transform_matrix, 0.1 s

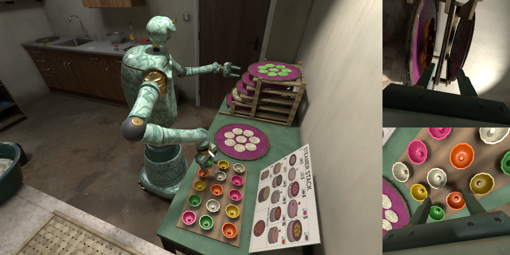R 309 -483 98, 23 -3 -97, -74 -65 -16, 70. L 654 299 264, 79 -61 0, -1 -1 100, 50. Base. Camera 193 -1078 837, 4 78 -62, 100 -8 -4
right matrix: 0.632 -0.741 0.228 0.309 -0.757 -0.653 -0.025 -0.483 0.167 -0.156 -0.973 0.098; gripper: 0.070
left matrix: 0.612 -0.012 0.791 0.654 0.791 -0.008 -0.612 0.299 0.014 1.000 0.004 0.264; gripper: 0.050
base: 0.000 0.000 0.000

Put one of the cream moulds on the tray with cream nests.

right matrix: 0.573 -0.770 0.281 0.297 -0.780 -0.617 -0.102 -0.538 0.252 -0.161 -0.954 0.094
left matrix: 0.610 -0.010 0.792 0.654 0.792 -0.009 -0.610 0.300 0.013 1.000 0.003 0.264
